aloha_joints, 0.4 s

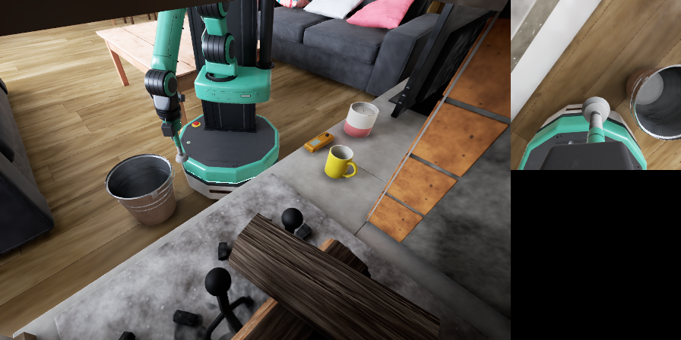R joints 14 8 33 100 0 39 -13, 430 -89 463, 0 0 -100, 0 -100 0, 40. Torso joints 266. Camera 1024 198 1024, -70 -3 -71, -6 100 2
[0.236, 0.147, 0.573, 1.738, -0.001, 0.684, -0.235, 1.00, 0.266]

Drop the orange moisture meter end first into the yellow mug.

[0.174, 0.103, 0.582, 1.785, -0.003, 0.672, -0.228, 1.00, 0.266]
